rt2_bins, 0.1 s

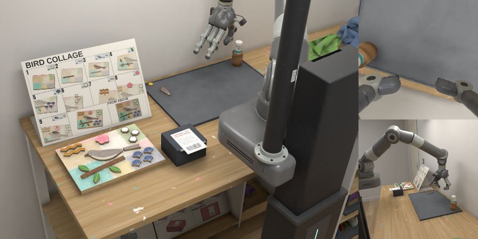R 653 -272 148, 0 2 -100, -22 97 3, 47, tips 0 -36 158, 30 125 157, 0 34 160, -30 125 157. Base. Camera -720 960 1136, 64 -48 -60, -58 -81 3

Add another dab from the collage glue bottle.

0 132 108 128 127 128 123 176 128 128 128 128 128 128 128 128 128 128 128 128 128 128 128
